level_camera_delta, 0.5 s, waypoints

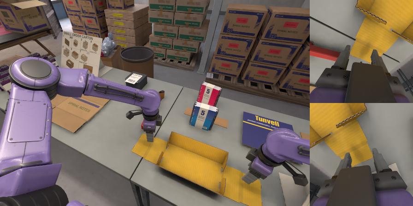R 364 572 230, -1 100 2, 69 -1 73, 60. L -16 572 410, 1 100 -1, -14 0 -99, 59. Base. Head 26 43. Camera 637, 0 68 74, 100 0 0

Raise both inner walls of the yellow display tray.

R518521463497610506500 L460522490495390498500 B500500500
